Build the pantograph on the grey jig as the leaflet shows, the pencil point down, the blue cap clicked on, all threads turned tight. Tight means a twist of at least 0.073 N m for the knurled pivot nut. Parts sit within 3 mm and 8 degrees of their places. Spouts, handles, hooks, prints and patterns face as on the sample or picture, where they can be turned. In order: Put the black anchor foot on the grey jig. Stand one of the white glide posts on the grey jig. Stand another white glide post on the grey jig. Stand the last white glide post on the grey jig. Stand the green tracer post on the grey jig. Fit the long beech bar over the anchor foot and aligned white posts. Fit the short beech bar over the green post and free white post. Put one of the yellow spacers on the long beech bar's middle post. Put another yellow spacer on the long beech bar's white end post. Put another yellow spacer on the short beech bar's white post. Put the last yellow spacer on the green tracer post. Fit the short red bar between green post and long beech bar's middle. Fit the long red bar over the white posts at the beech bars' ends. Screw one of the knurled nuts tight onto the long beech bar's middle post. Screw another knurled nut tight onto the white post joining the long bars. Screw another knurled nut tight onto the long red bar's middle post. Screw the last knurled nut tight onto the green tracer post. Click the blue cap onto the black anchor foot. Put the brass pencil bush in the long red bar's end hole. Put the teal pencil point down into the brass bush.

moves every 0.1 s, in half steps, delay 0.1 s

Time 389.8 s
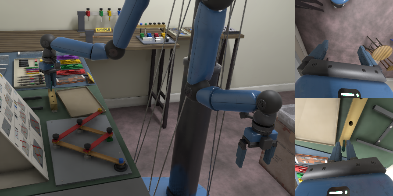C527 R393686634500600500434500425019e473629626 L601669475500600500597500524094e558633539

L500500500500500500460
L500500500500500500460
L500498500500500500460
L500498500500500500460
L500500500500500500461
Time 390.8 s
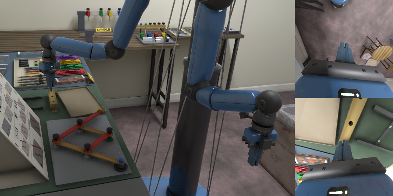C527 R393686634500600500434500425006e473629626 L601669475500600500597500524003e558633539

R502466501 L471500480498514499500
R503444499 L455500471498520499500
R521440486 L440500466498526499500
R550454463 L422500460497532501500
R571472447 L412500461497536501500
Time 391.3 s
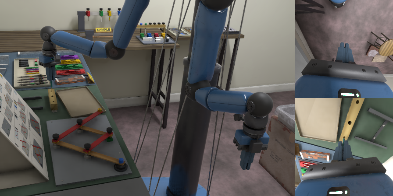C527 R395675633500600500434500425007e474629626 L591669469501600499600499508003e559633540

R582484442 L407500464497536501500
R584492441 L400500470497536501500
R583496438 L398500478496536501500
R583496438 L395498485495538503500
R584494441 L393498493497538503500
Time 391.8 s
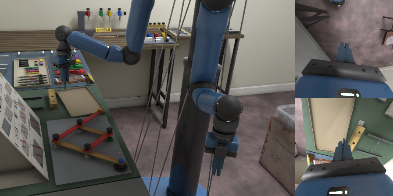C527 R417670617500600501434500425006e494633623 L564669460501600496596498474003e562633539

R584494441 L392498501497536503500
R585496439 L393498506497534503500
R585496439 L393496512497534503500
R582494440 L393496518497534503500
R579496443 L395498527499534504500
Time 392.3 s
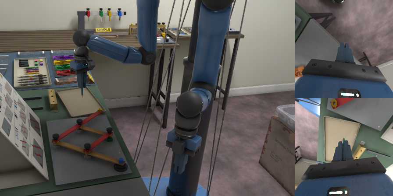C527 R440669600500600501434500425006e512633627 L534669460498600494582498443003e562633536

R574500446 L397498534499534504500
R558510458 L398498537499532504500
R536522474 L401500542499532504500
R517524487 L403500549498530506500
R506516496 L405498554498530506500
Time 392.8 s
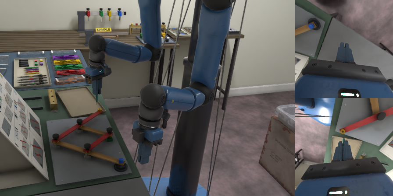C527 R457670588500600501434500425006e517631636 L506669470494600493560498420003e560633532

L408500557499530504500
L411500562499528504500
R500500500 L412498564500526506500
L413498567500524506500
L417500570500524506500
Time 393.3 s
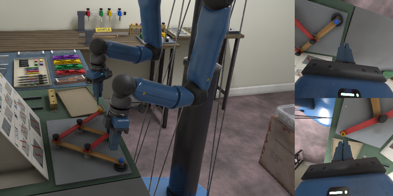C527 R458673587500600500434500425006e518631637 L480668486488599494536498407003e553633529

L419500571500524506500
L419500571501522504500
L419498571501518504500
L417498570500516506500
L415500569500516506500
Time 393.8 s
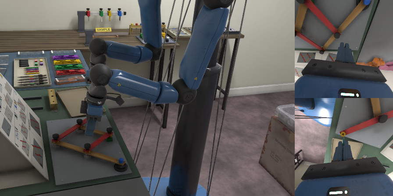C527 R458673587500600500434500425006e518631637 L458668506483598496516499401003e542631529

L413506562500512506500
L411514555502508507500
L411526543502506507500
L415538529502502507500
L432538516500498506500
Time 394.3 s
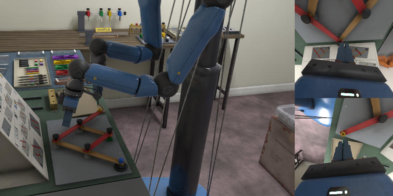C527 R458673588500600500434500425006e518631637 L433672522478597498505499400003e525626531

L455528502501498504500
L475520498501498504500
L486516498
L494512498
L496504499
